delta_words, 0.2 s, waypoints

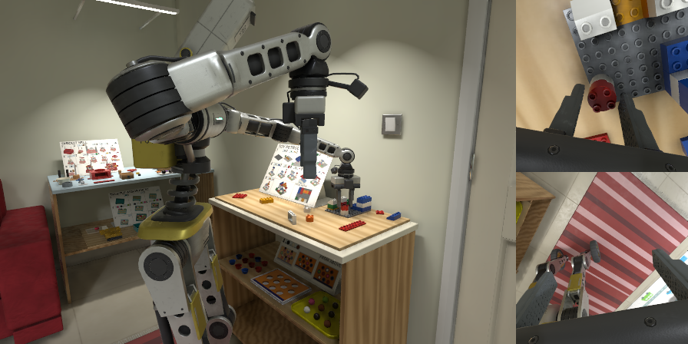R 89 92 553, 0 100 0, -10 0 -100, 110. L 362 378 1255, 0 100 0, 99 0 11, 40. Base. Camera 442, 0 18 98, 100 2 0

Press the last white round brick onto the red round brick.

R right 0 L left 16 up 24 away 6 cw 1 B500500500
